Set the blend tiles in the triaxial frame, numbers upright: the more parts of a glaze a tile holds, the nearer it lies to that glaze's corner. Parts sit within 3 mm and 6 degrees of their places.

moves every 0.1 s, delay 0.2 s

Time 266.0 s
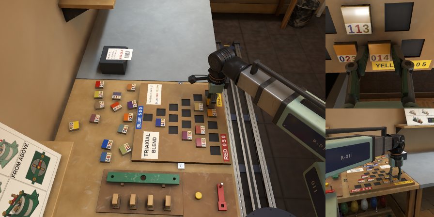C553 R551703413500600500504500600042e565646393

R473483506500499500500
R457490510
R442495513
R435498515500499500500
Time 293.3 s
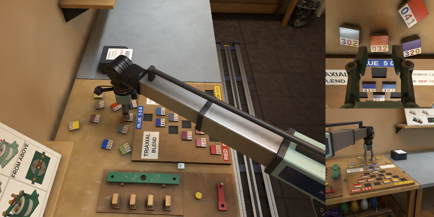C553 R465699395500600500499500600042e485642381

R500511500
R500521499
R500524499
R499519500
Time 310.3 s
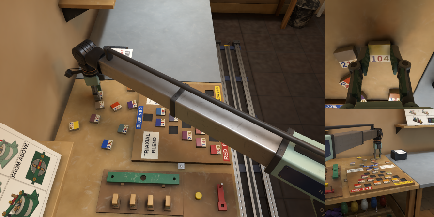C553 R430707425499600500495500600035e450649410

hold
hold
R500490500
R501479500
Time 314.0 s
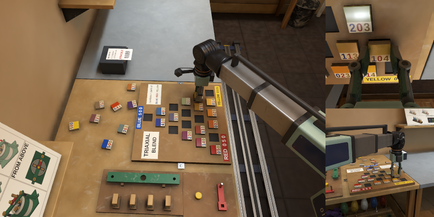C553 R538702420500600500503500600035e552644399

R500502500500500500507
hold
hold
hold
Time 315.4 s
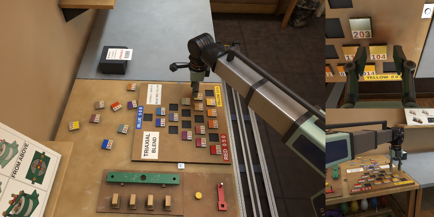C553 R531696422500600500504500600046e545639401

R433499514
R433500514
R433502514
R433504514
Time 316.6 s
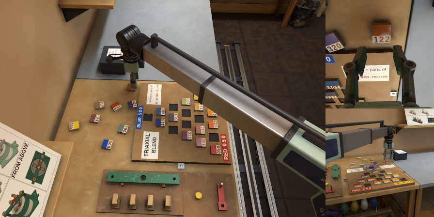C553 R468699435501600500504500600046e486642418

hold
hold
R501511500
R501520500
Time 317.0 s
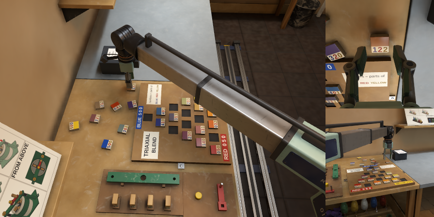C553 R464699436500600500503500600046e483642419

R501524500
R500519500
hold
R500505500
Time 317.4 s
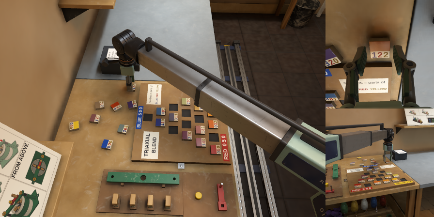C553 R465705436500600500503500600046e483646419

hold
R500500500500500500481
hold
hold
hold
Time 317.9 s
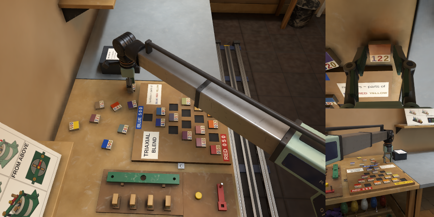C553 R465707436500600500503500600046e483649419

hold
hold
R500500500500500500491
hold
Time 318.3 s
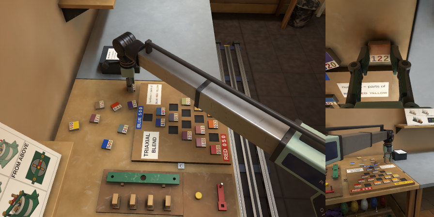C553 R465707436500600500503500600035e483649419

hold
R500489500
R501479500
R504469498
R510469494
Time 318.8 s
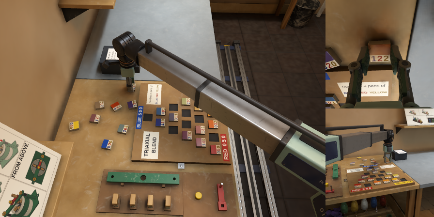C553 R465705436500600500503500600035e483648419

R523476486
R536485478
R547493471
R553496468
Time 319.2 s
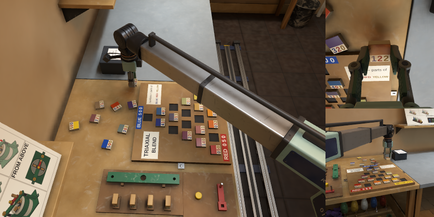C553 R469696434500600500503500600035e486640417

R556497466
R557498465
R557499465
R557500465
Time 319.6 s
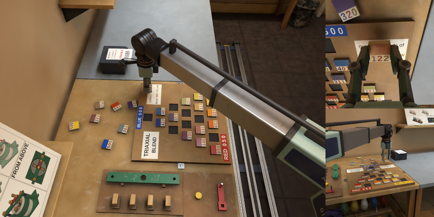C553 R486694423500600500503500600035e502638407

R558501465
R557503465
R557504465
R557505466
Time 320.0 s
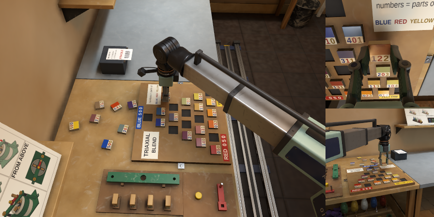C553 R505694411500600500503500600035e520638395

R557506466
R556507466500500500500
R548507470
R539506476
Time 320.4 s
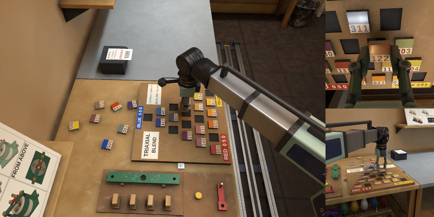C553 R524696400500600500503500600035e539639383

R524504486
R512502493
hold
hold
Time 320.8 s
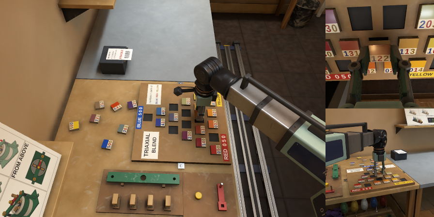C553 R536698392500600500503500600035e552641374

hold
R500508500
R500515500
R500518500
R500514500
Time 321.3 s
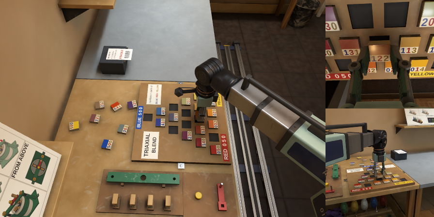C553 R537699392500600500503500600035e553641373

R500509500
R500505500500500500510
R500502500500500500507
hold
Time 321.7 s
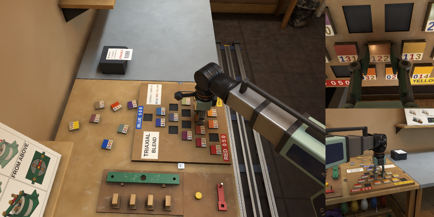C553 R537704392500600500503500600035e553646373

hold
hold
hold
hold
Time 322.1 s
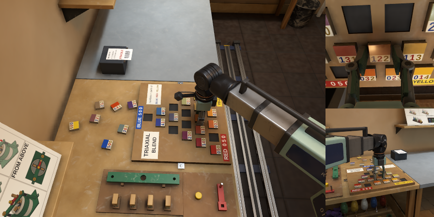C553 R537704392500600500503500600042e553646373

hold
R500492500
R499484500
R495478501
R488478503500499500504
R474483507500497500500
R460489511500495500500
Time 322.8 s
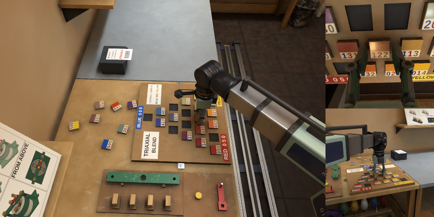C553 R536700392500600500503500600042e553643373

R448494514500493500500
R441497516500493500500
R438498517500492500500
R437499517500492500500
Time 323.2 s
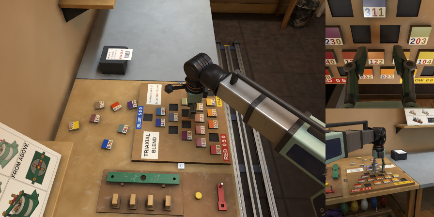C553 R525696395500600500499500600046e543639377

R437500517500492500500
R437502517500492501500
R437504517500492501500
R437506517500492501500
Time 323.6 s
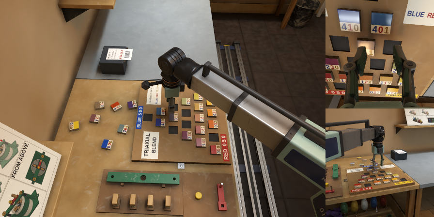C553 R505695401500600500490500599046e523638384

R437507517500492500500
R438508516500492500500
R446508515500493500500
R457507511500494501500
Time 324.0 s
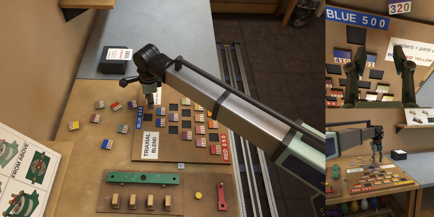C553 R484697407500600500481500598046e503640390

R474504507
R487501503
R496500501
hold
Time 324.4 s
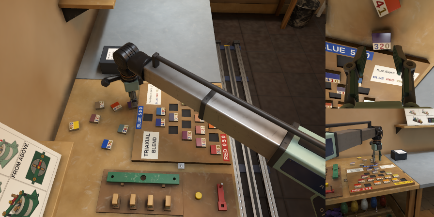C553 R468699411500600500474500596046e488642395

hold
R500511500
R500520500
R500524500
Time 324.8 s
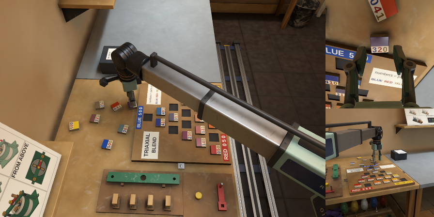C553 R467699411500600500473500596046e487642396

R500518500
R501511500
hold
hold
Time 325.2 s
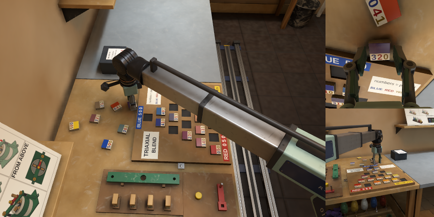C553 R467706411499600500473500596046e487647396

R500500500500500500481
hold
hold
hold
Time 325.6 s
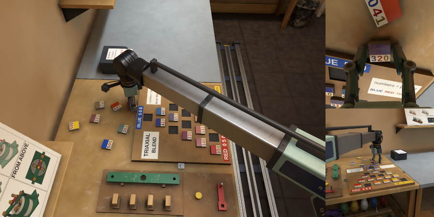C553 R468707411499600500473500596044e487649396

hold
hold
R500489500500500500491
R500478499
R504469497
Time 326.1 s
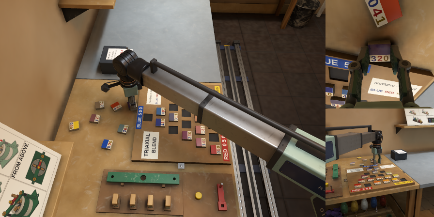C553 R467707411500600500473500596035e487649396

R510469493500502500500
R522476484500505500500
R535485474500507499500
R546493465500509499500
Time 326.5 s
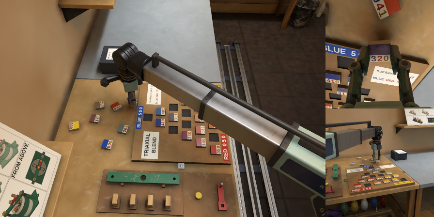C553 R469697410499600500474500597035e488641395

R553497461500511500500
R555500459500512500500
R556502458500512500500
R556505458500511500500
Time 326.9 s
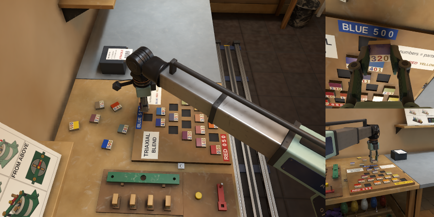C553 R484695399500600500485500599035e501638385

R555507459500511500500
R548508465500510500500
R538508472499508499500
R524506483
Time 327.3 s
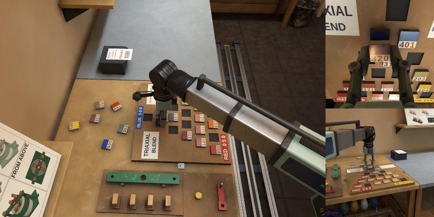C553 R502696385499600501498499600035e520639370

hold
hold
R500500499500500500500
hold
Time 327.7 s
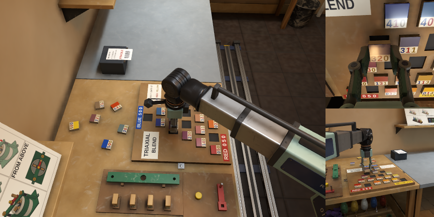C553 R510698379500600500503500600035e529641363

hold
R500508500
R500515500
R501518500
R500514500
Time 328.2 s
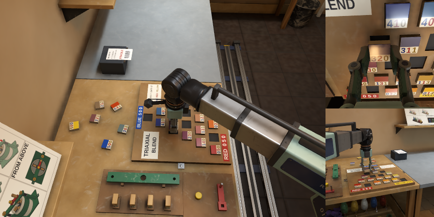C553 R510699379500600500503500600035e530641363

R500509500
R500505500500500500510
R500502500500500500507
hold
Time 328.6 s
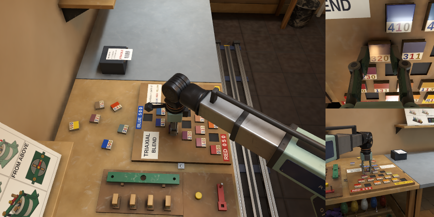C553 R510704379500600500503500600035e530646363

hold
hold
hold
R500492500
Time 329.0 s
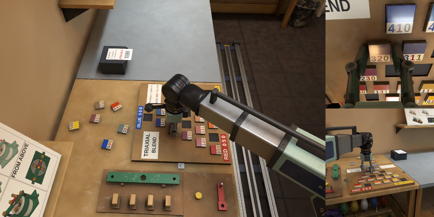C553 R510704379500600500503500600042e530646363

R499484500
R495478500500501500500
R489478500500501500504
R474483501500503500500
R459489502500504500500
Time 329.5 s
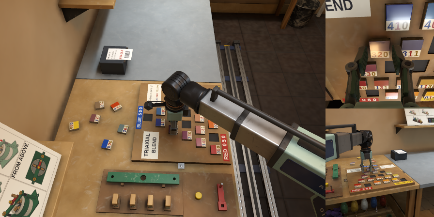C553 R510700379500600500504500600042e529643363

R446495502500506500500
R439499502500506500500
R436501502500507500500
R435503502500507500500
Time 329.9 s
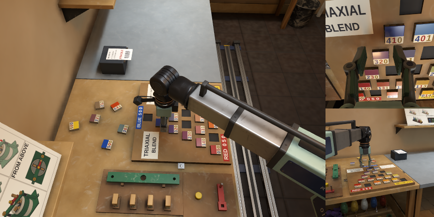C553 R499696379500600500508500600046e519639364

R435506502500507500500
R437508502500507501500
R445508501500506501500
R456507501
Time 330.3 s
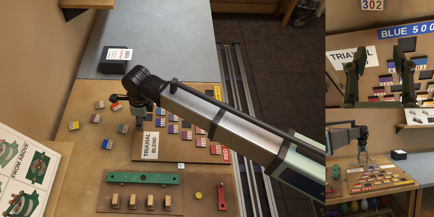C553 R477696380501600500516500599046e498639367

R473505501500503500500
hold
R496501500
hold
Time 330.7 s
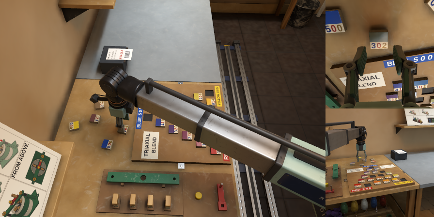C553 R462699381500600500521500598046e483642368

hold
R500510500
R500520500
R500524500
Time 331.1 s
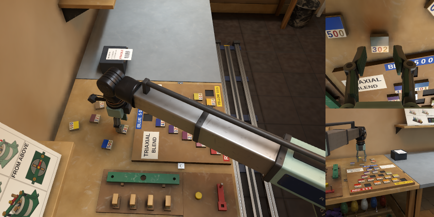C553 R461699381500600500522500598046e482642368

R500519500
hold
R500504500
R500501500
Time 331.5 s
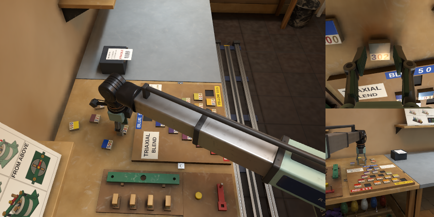C553 R461706381500600500522500598046e482647368

R500500500500500500481
hold
R500500500
hold
hold
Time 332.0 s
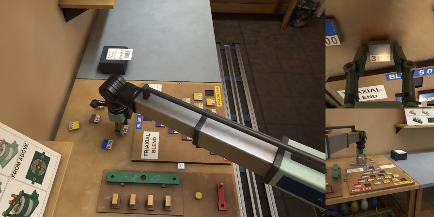C553 R461706381500600500522500598046e482648368

hold
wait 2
R500490500
R501479500
R504469502500499500500
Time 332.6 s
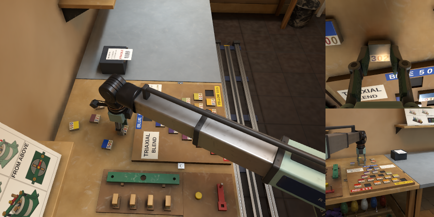C553 R461706381500600500522500598035e482648368

R511468505
R522476512500498500500
R534485518500497500500
R545493523500495500500
